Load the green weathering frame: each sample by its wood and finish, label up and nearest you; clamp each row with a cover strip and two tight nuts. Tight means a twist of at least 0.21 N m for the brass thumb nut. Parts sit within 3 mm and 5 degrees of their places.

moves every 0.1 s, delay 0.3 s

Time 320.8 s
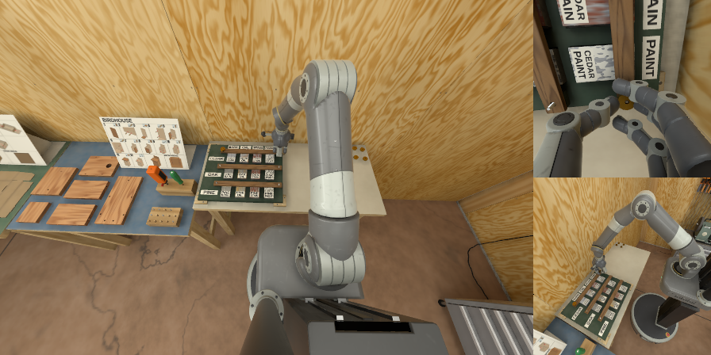C560 R521704413502600508515492598019t500484674i530495673m500527679r470496672e533562342

R495499505501516500500
R494499505501516500500
R494499505501515500500
R496499505501509500500
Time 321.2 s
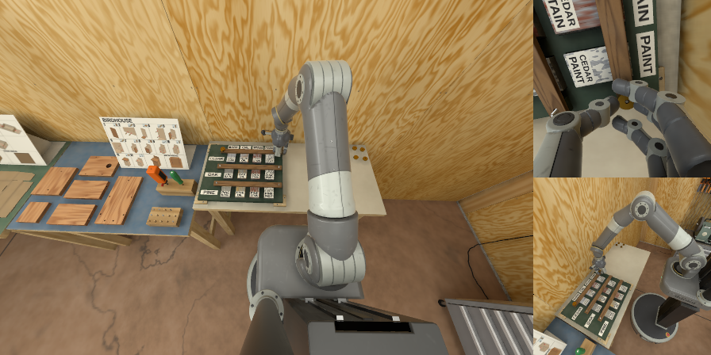C560 R521704413503600508532492594019t500484674i530495673m500526679r470496672e529562342

hold
hold
R500500500500500500500
hold
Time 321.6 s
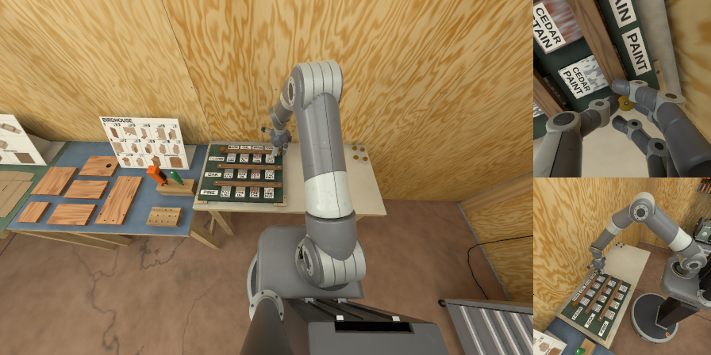C560 R520704413505600507548492587019t500484675i530495673m500527679r470496672e527562342

hold
hold
R500500500
hold
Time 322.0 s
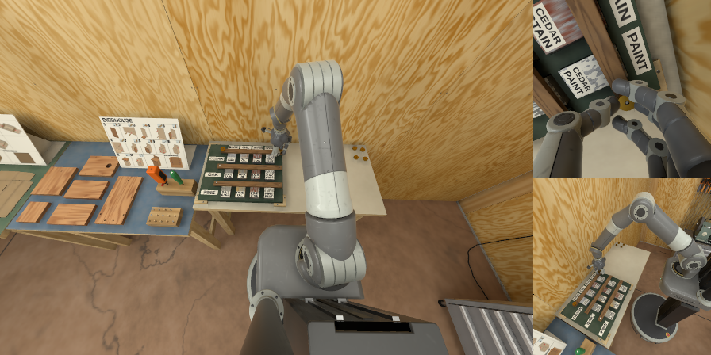C560 R520704413505600507548492587020t500485674i530495673m500528679r470496672e527562342

Rt500517493m500475491
hold
Rt500516493m500480493
R500500502t500508497m500488497
R499499504t500500499m500499500
R499499505501501500500t500498500i500502500m500501500r500502500
Rt500498499i500503500m500503500r500503500
Rt500498499i500505500m500505499r500505500
Rt500493500i500517503m500508500r500517503
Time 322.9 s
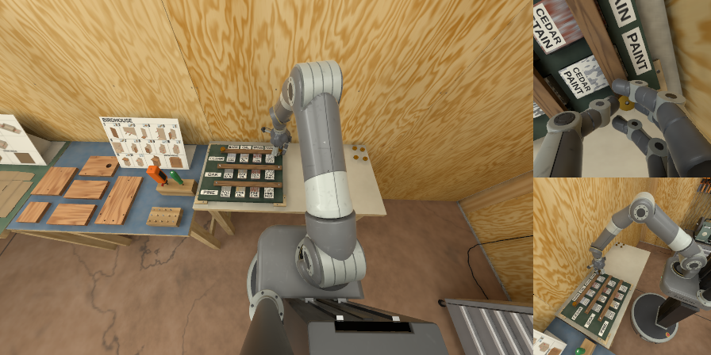C560 R520704413505600507548492587022t500483675i530495673m500528679r470496672e527562342

Rt500487500i500521503m500508499r500524504
Rt500486501i500520504m500503500r500521505
R500500500t500493500i500518503m500498499r500516503
Rt500499501m500495500r500509502
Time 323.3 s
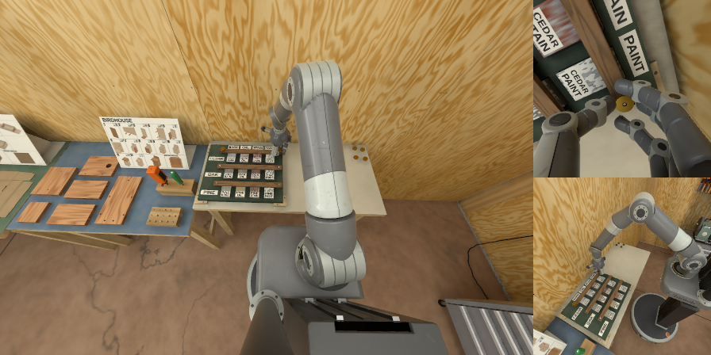C560 R520704414505600508549491587034t500477675i530505674m500534679r470506674e526562342

Rt500502500m500493500r500506501
R500499500i500504501m500494500
R500496500
R500492500
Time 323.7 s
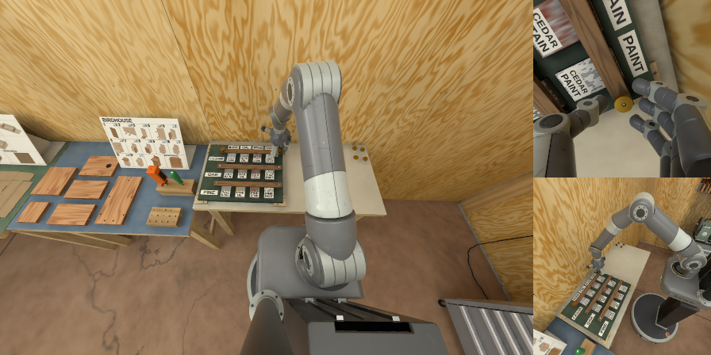C560 R520704414505600508549491587042t500468676i530525677m500533678r470526678e527562342

R507488499500497500500
R517485499499493500500
R532487499499488500500
R544491500499484500500
